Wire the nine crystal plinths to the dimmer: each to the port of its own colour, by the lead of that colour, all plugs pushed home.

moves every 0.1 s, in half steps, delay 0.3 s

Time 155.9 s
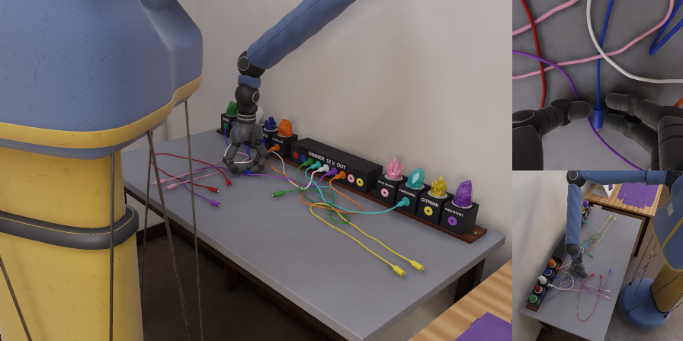C524 R493675649500600500588500548018t500480659i515520660m485520660e562517607

hold
R501498497
R504498495t500504500i500496500m500496500
Rt500505500i500495500m500495500
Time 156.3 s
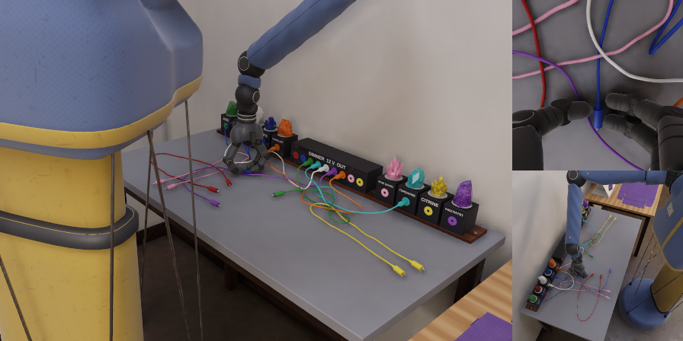C524 R493675649500600500588500548018t500479659i515520660m485520660e562517607

R501502497t500505500i500495500m500495500
Rt500504500i500495500m500495500
Rt500500499i500495500m500501500
Rt500498500i500495500
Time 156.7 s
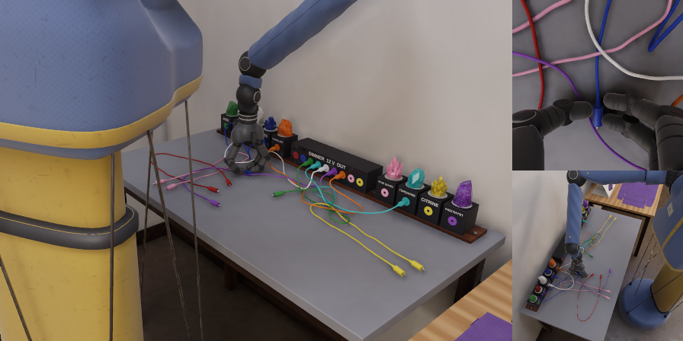C524 R494675648500600500588500548011t500483659i515516660m485516660e563517606

Ri500495500
Ri500498500
Rt500503499i500499499m500497499
hold
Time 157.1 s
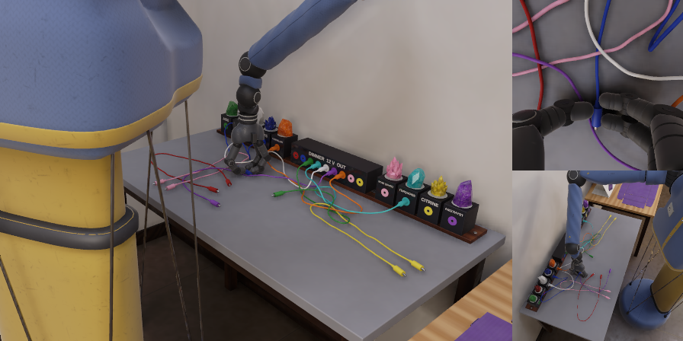C524 R494676648500600500588500548008t500483658i515510660m485516660e563517606

Ri500499499
Rt500503499
hold
Ri500498499
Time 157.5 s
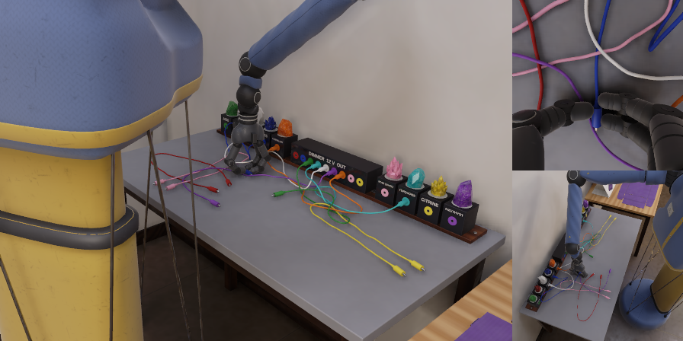C524 R494676648500600500588500548007t500483658i515510660m485515660e563517606

hold
Rm500497499
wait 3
R492498511
R486496521
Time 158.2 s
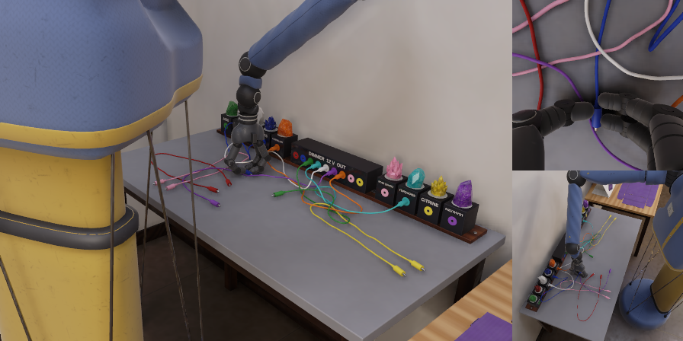C524 R494676648500600500588500548006t500484658i515510660m485515660e563517606

R481494528
R481490528
R486476517t500504499i500497499m500497499
R495458503500504500500t500504498
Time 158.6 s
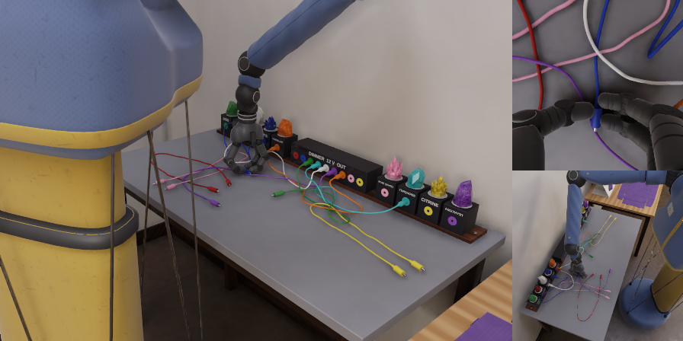C524 R493676650500600500588500548006t500484658i515510660m485514659e561517607

R501446497499526503500t500505498i500496498m500496499
R505446497500548504500i500495497
R506452499498564505500t500506497m500495498e537496471
R508460498497574506500i500494497e536502469
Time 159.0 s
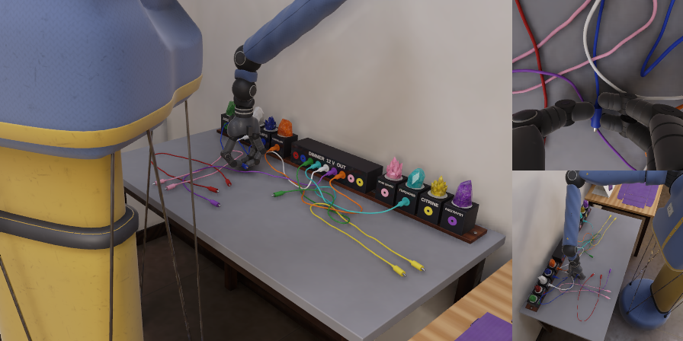C524 R491669654500600500590500545005t500485658i515510660m485514660e561513608

R510466497499576507500
R512470496501576506500t500507496i500493496m500494497
R516472496501578506500
R515476494502576508500
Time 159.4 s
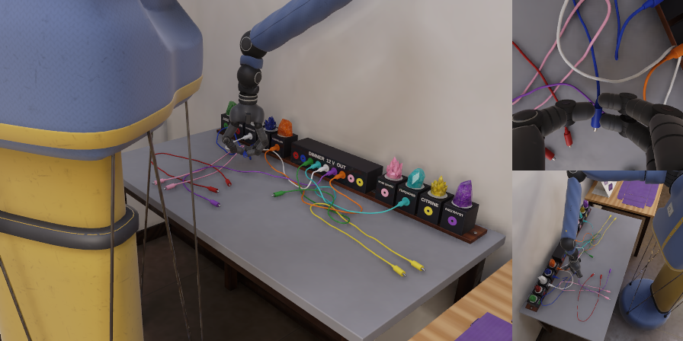C524 R493660654495600501600505496004t500485658i515510660m485514660e570513600

R517480493504576507500t500509496i500492496m500493497
R519482492505576504500e533512460
R521486493505576504500
R519488494505576504500t500510495i500490495m500491496
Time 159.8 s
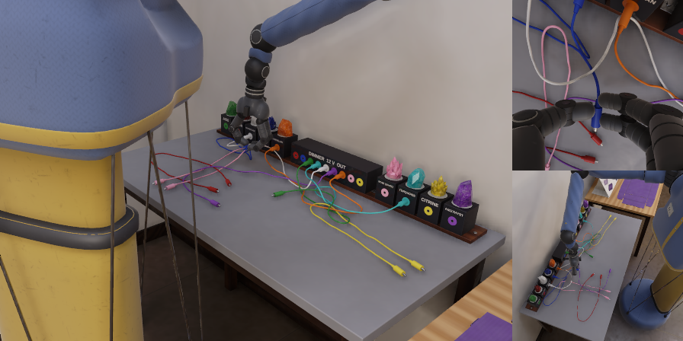C524 R496655653492600505584510446004t500485658i515510660m485514660e577516592

R521490493506578503500
R519492494507576501500t500511494i500489494m500490495
R519496492507576501500e504516486
R519496494506578499500t500513493i500488493m500490495
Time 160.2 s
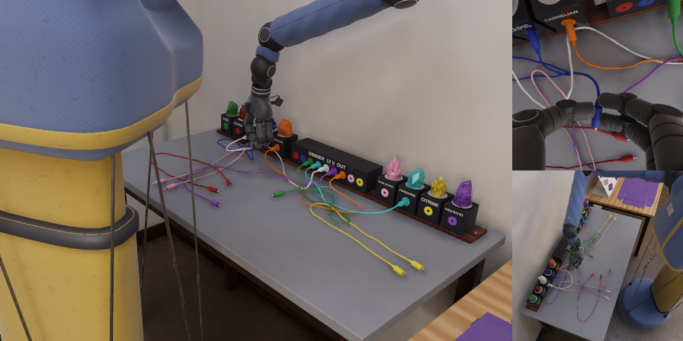C524 R501652652494599513539514409004t500485659i515510661m485514660e584519584

R519496494506576499500
R519500492505576497500t500513492m500489494
R519500494505576497500t500514491i500487492m500488494
R519500497504578495500e477516524
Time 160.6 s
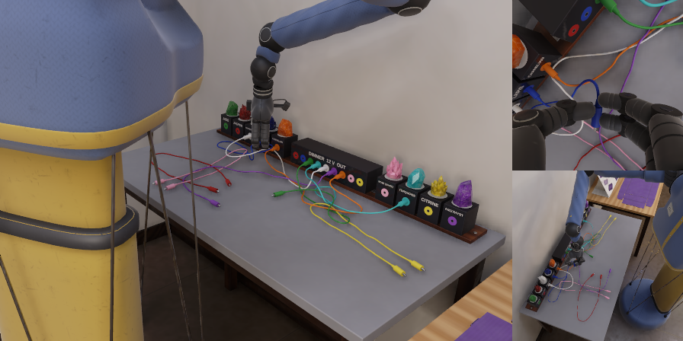C524 R506651651503598519482520404003t500486659i515510661m485513660e586523580

R518502495503576494500e471510534
R517502498503574494500t500515490i500486491m500487493e466496543
R519504497503574494500e457460564
R520504498501576493500e450430579
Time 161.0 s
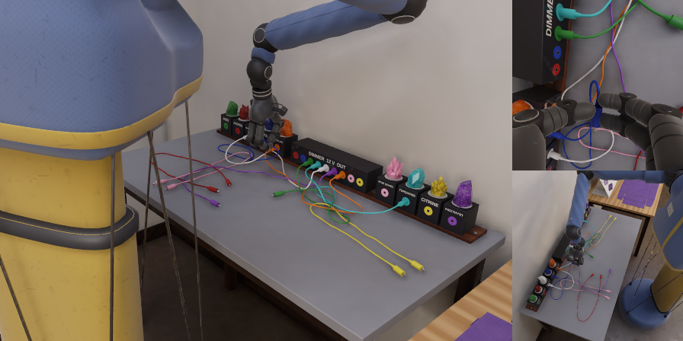C524 R512652650517597517427524436003t500486659i515510661m485513660e581528584

R522504499498576492500t500516489i500485490m500486492e442424581
R524506498498578492500e444438569
R525510500498578492500t500517489i500484490m500485492e452462551
R527514499497576495500e462492534
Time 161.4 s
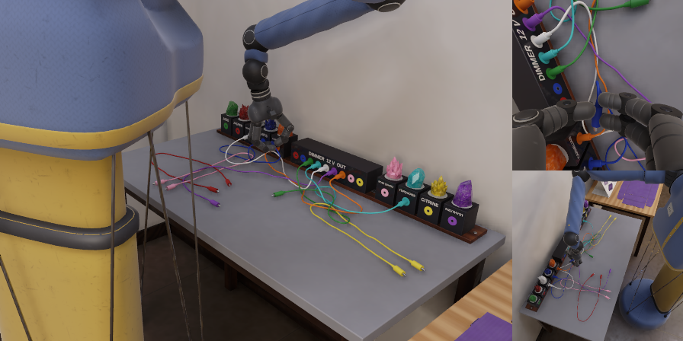C524 R517653649528596506405529487003t500486659i515510661m485513660e571516599

R530518500497578495500t500518488i500483489m500485491e476516518
R530524500497574495500e476514518
R530532500497552495500e478516514
R530534502498528496500t500519487i500482489m500483491e488524504
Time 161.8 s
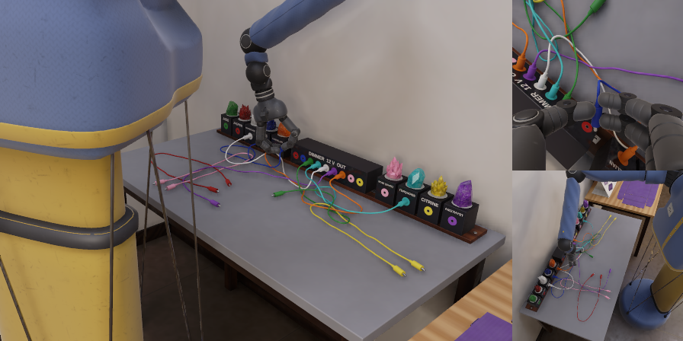C524 R523656649531594489412533535003t500486659i515510661m485513660e564511606

R522530499500512500500
R516520500t500520486i500481488m500483490
R507510501
Rt500521485m500482489
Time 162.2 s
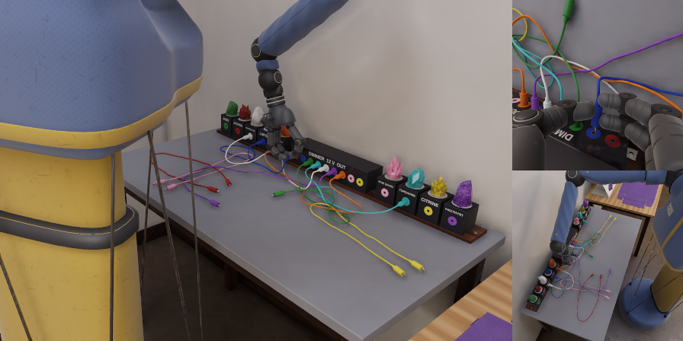C524 R530663649527593475435537566003t500486659i515510661m485513660e560515608

Rt500522485i500480487
hold
Rt500523484m500481488
R502494504495498503500i500479486m500480488
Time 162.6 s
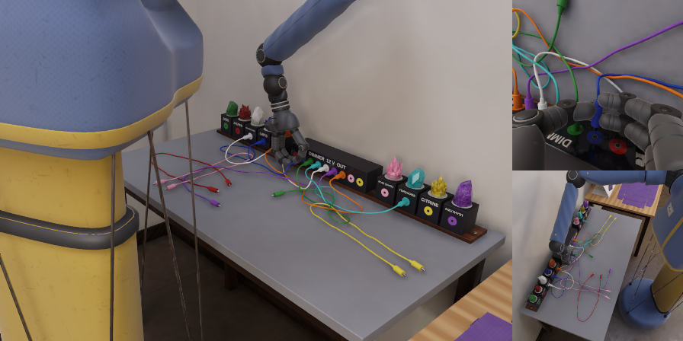C524 R533667649526593475436536567003t500486659i515509662m485513660e561517607

R505492509490496507500
R509494513492496507500
R512496514
R514496513
R517496516
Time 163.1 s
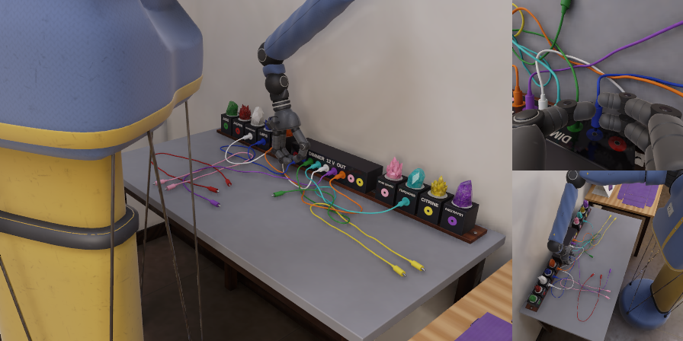C524 R533666650524593472433537565003t500486659i515509662m485513661e560517608

R513494516t500524483i500479486
hold
hold
R507494510
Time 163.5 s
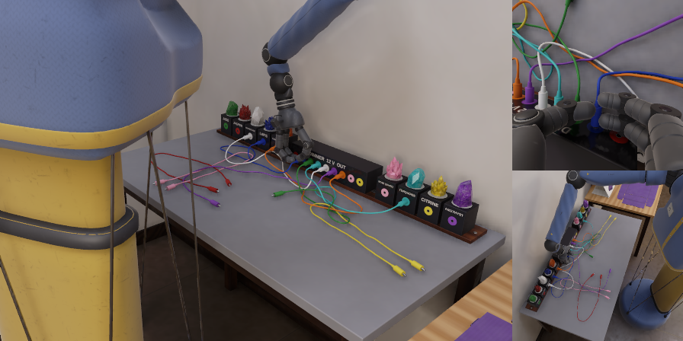C524 R536666653523593470432537564003t500486660i515509662m485512661e559517608

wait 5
R504494507
R502494504
Rt500517487i500486490m500486491
R500494504t500504495i500499495m500498496
Rt500494499i500509498m500506499
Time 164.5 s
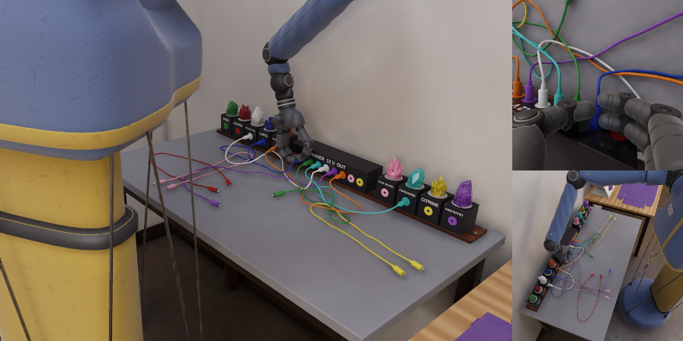C524 R536666653523593470433537564003t500486660i515509662m485512661e559517609

Rt500493500i500510499m500507500
R500496500t500493501i500509501m500507501
Rt500497500i500504501m500506501
hold
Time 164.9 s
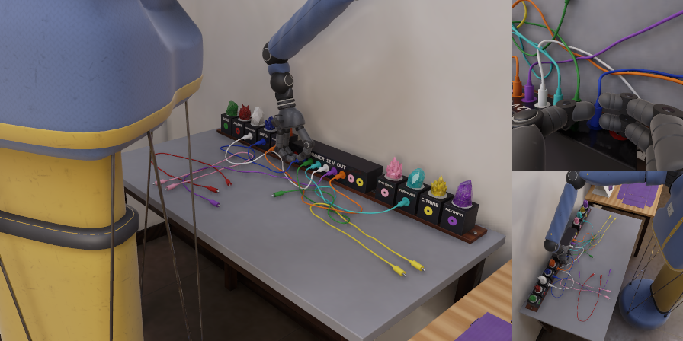C524 R536666654523593470433537564009t500483658i515514659m485515659e559517609

R495494498t500501500
R485484497
R473470492500498500500m500499500
R462462484501480502500m500498500
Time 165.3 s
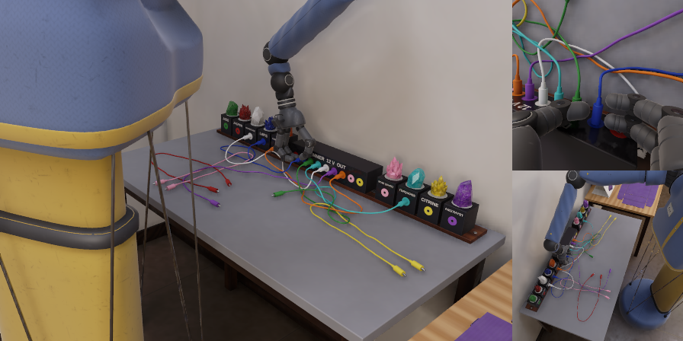C524 R537666654523593471432537564019t500479658i515520660m485521660e560517608

R456462481504458503500
R455470479504440503500e499462507
R457478480503430505500e498462508
R461482482501426506500
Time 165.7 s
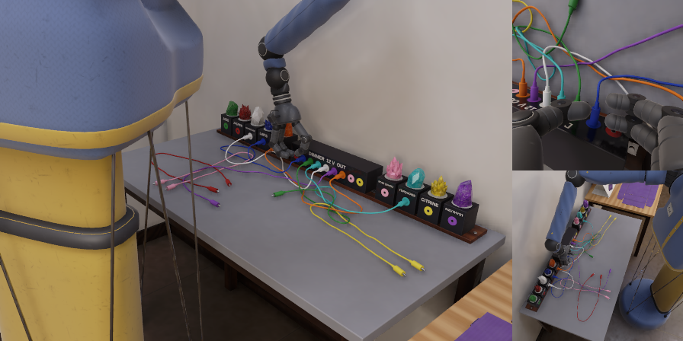C524 R532661652525593473428536559018t500479659i515520660m485521660e561513608

R467486481501428506500
R469488480501428506500e529494478
R471490479499428507500e539506467
R472492481499428507500e550520455
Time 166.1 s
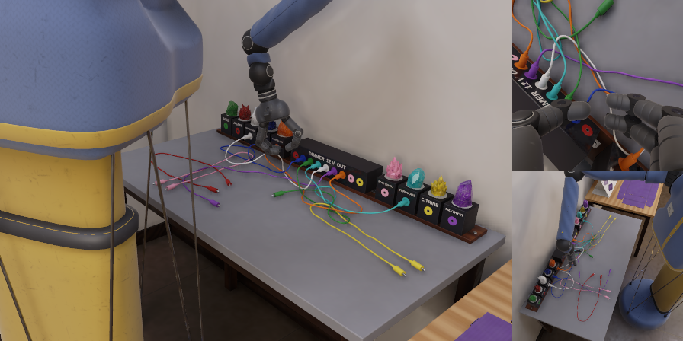C524 R523656648531594489407532517018t500479659i515520660m485520660e561504609

R471492484499426507500e551518452
R475494484497426506500
R474496485497426506500
R474496485497426506500
